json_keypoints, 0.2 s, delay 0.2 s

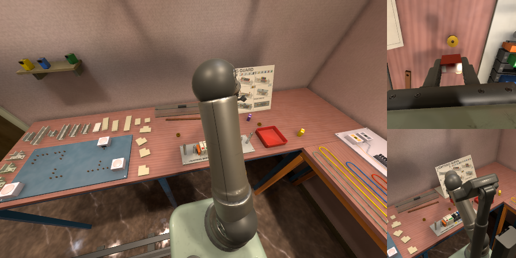R 513 -157 78, 0 0 -100, -99 -17 0, 35. Base. Head -12 49. Camera 9 135 632, 65 -13 -75, -20 -98 0
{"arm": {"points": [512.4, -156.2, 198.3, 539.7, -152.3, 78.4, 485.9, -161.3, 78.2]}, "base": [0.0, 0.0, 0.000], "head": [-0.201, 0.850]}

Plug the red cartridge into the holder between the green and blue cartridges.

{"arm": {"points": [415.5, -143.3, 228.4, 425.7, -143.1, 108.4, 405.7, -144.3, 108.4]}, "head": [-0.200, 0.850]}
